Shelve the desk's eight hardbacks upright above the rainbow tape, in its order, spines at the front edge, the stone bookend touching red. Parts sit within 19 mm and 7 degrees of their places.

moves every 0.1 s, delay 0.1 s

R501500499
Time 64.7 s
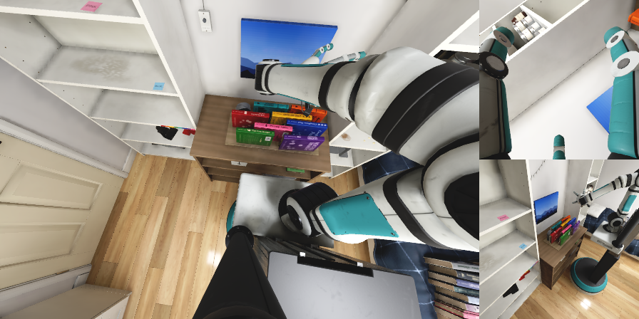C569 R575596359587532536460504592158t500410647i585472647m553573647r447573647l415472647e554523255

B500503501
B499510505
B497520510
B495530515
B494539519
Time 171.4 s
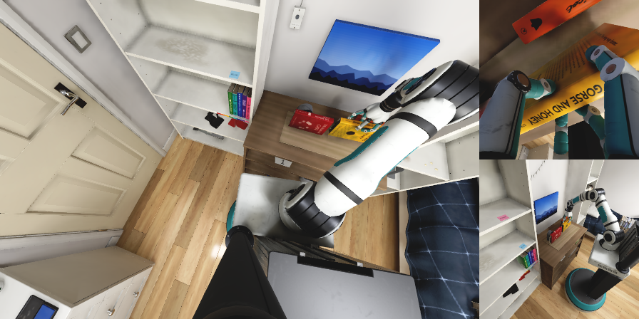C569 R663680369499600504474504404033t500479644i562478652m513523646r488523647l437479652e604562309

R476471476504490492500
R466475480505489493500
R459475484505489494500
R452476489506490496500
R449479493507490498500
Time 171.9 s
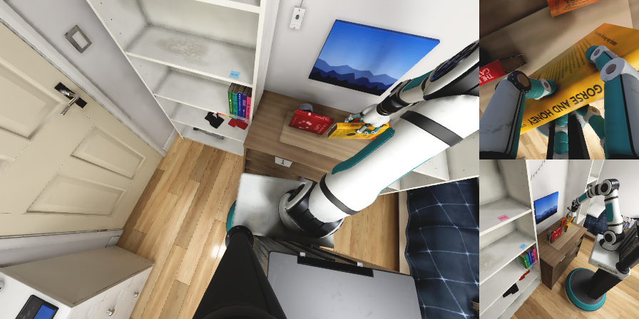C569 R647666359511598514494515401033t500480644i562478652m513523646r488523647l437479652e588540295

R447482496507490498500
R447484498507490498500
R446486501507490499500
R446488503507491499500
R446490506507490498500
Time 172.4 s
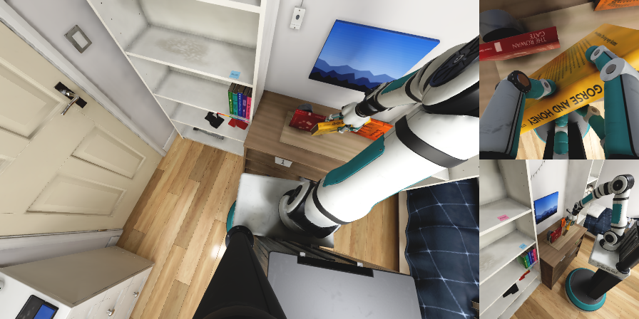C569 R619658359511595528513527405033t500480644i562478652m513523646r487523647l437479652e570529282

R447492508507489498500
R447494509507489498500
R447495511507490498500
R447497512508490498500
R448500514508490498500
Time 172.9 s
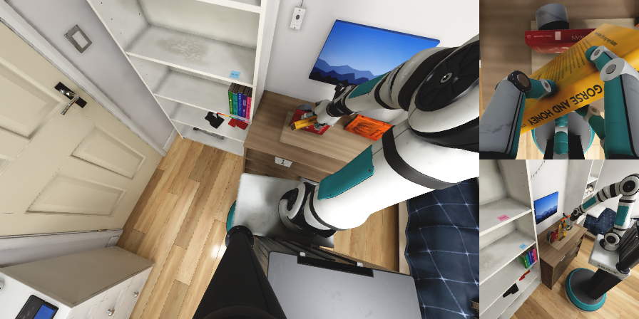C569 R590656364509591542531537413033t500480644i562478652m513523646r487523647l437479652e559525274

R448503514507490498500
R448505515506490497500
R447507513506490496500
R446509511506491496500
R446510508505492495500
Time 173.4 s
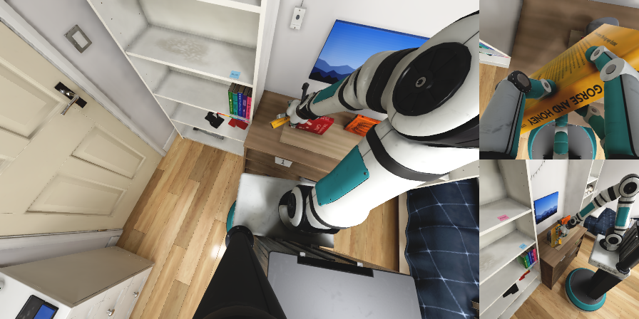C569 R563660372506585553549544425033t500480644i562478652m513523646r487523647l437479652e555525277

R446512504504493494500
R447514499504494493500
R448515494504494493500
R449516489504493493500
R450516486505493492500
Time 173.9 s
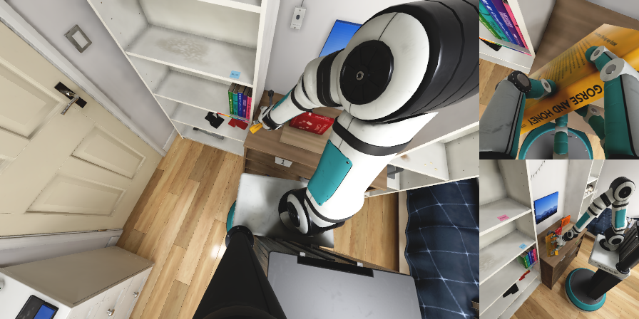C569 R535669372509580559563541434033t500480644i562478652m513523646r487523647l437479652e545529287

R451516483506493490500
R451515483508493489500
R451515486509492489500
R453515491510491488500
R456515498511490488500
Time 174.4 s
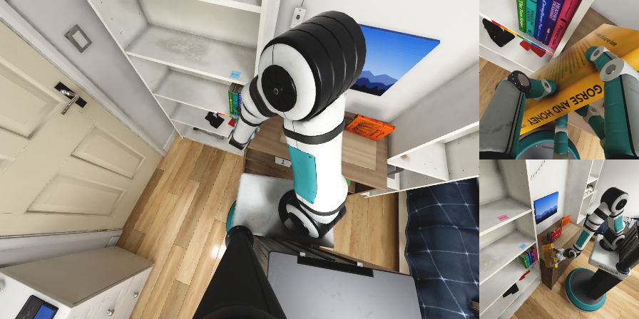C569 R509678365516570570578534448033t500480644i562479652m513523646r487523647l437479652e524537295

R458515505512490488500
R460515512512490488500
R463515516512491488500
R465514519513491488500
R466514522513491488500
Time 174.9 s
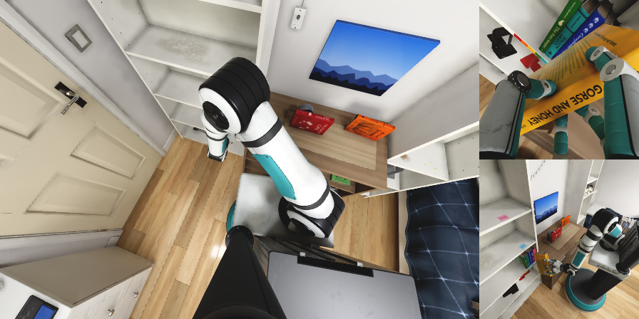C569 R487687371516550585592523469033t500480644i562479652m512523646r487523647l438479652e500555300

R467513524513492488500
R468512525514492488500
R470511525514492489500
R473510523513493490500
R480506517510495492500
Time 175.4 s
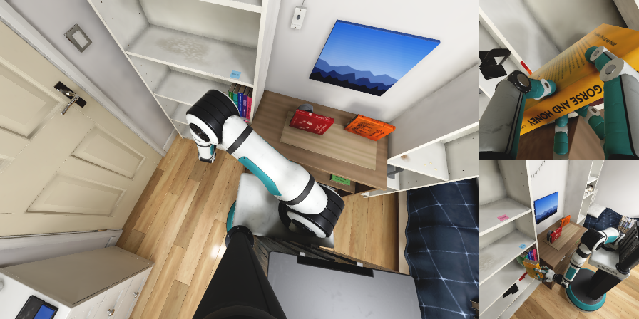C569 R469694385512527596599507486033t500480644i561479652m512523646r487523647l438479652e487578306

R487503511507496495500
R494499505
R499498501502499499500
hold
hold
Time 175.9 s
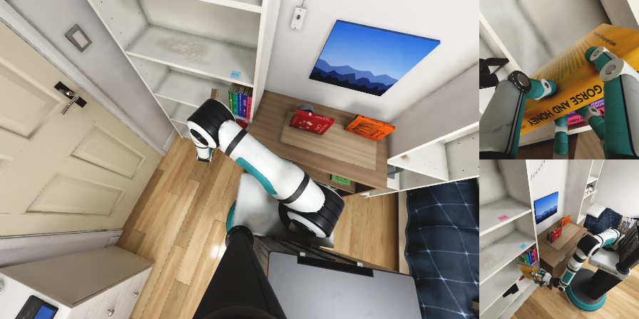C569 R464696389509519598600500491033t500480644i561479652m512523646r487523647l438479652e485587308

hold
hold
R502497499502500500500
R503497499
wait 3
R504501510503503500500
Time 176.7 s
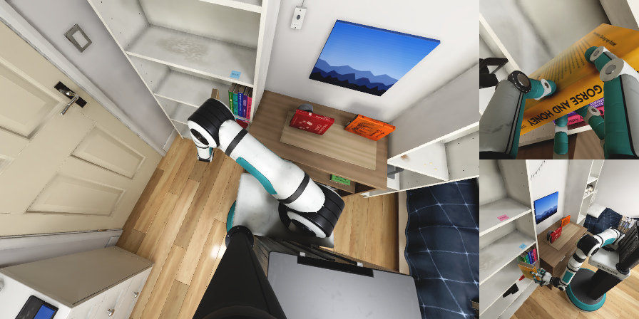C569 R464696389509519598600500491033t500480644i561479652m512523646r487523647l438479652e485587309

R508505522504506500500
R512508532504508499500
R513509537505509499500
R515510539506510499500
R515509538505509499500
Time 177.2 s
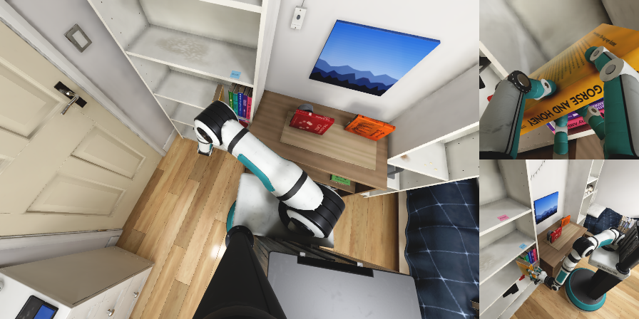C569 R469700402520514597598500480033t500480644i561479652m512524646r487523647l438479652e487597315

R513506532505507499500
R510504526504505499500
R509504522504504500500
R509503520503503500500
R509502517503502499500
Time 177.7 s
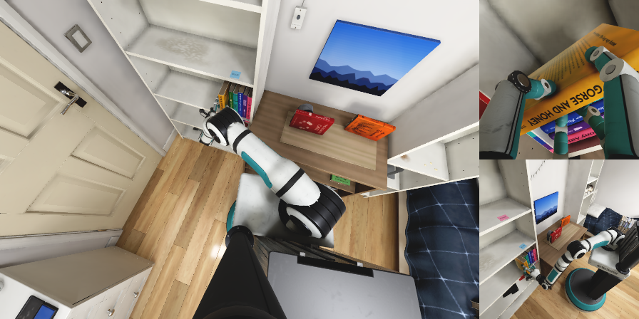C569 R475705419532508594595501467033t500480644i561479652m512524646r487523647l438479652e492612322

R506501514503501499500
R504503507
R502503502
R501502499501500500500
hold
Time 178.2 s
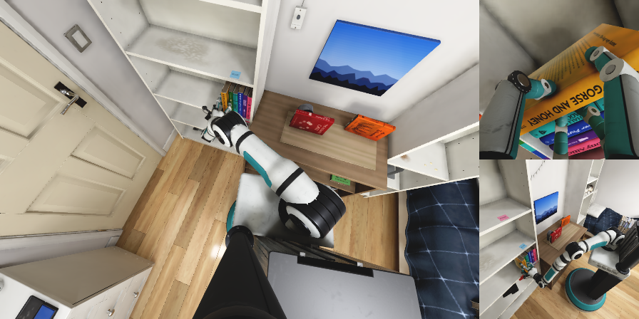C569 R478707425535506594594501465033t500480644i561479653m512524646r487524647l438479652e494619324

hold
R500499498500500500500t500512493i496505500m495487494r506486494l504505500
Rt500501500i499500500m500499500r500499500l500500501
R500499497t500499500i499500500m500501500r499500500l500501500
Ri500501500r499500500l500501500
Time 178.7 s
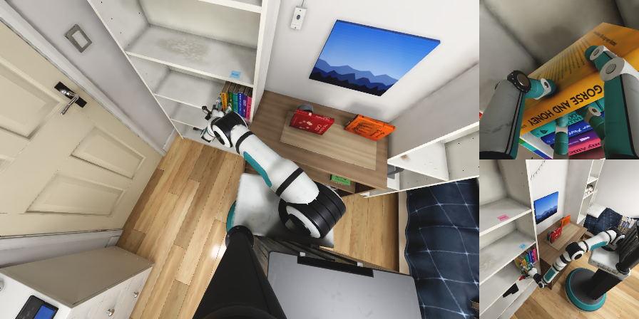C569 R478708425535506593594501465036t500479645i562477652m513525647r487525647l438478652e494619324

Rt500500499m500500499
R501499497500500500500t500499499i503501500m501500499r499500499l497500500
R499499493t500492501i520496496m505502500r496501499l480495495
R497498487499499500500t500489502i542490484m507503500r494502499l458488484
R494498479497498501500t500492502i544488479m506502501r494501500l460488482
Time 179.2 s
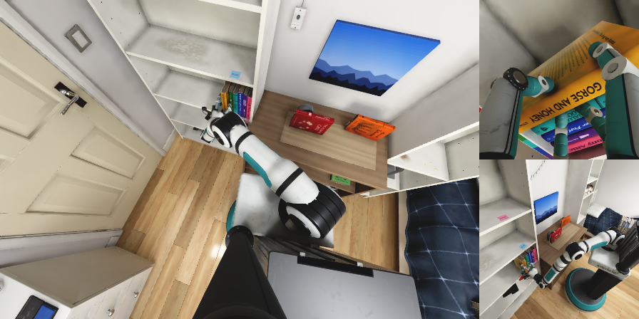C569 R477708423535506594594501465043t500473645i573475651m516527646r484526647l426476650e494619323

R491499475495497502500i523493488m502500500r497500500l479493489
R487505484495496502500i513496490m500499500l488496491
R486511497496497501500i507498494r501500500l491497493
R486514505496497501500m500499500
R488512508496497501500l496499496
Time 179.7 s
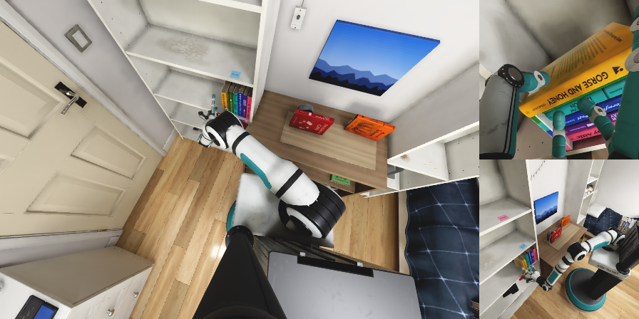C569 R471711417529514595596500470050t500468646i610465632m519528646r480527646l390464632e490614321

R495507511i502499498
R502502514
R506499515
R507498516
R508498516l499500500
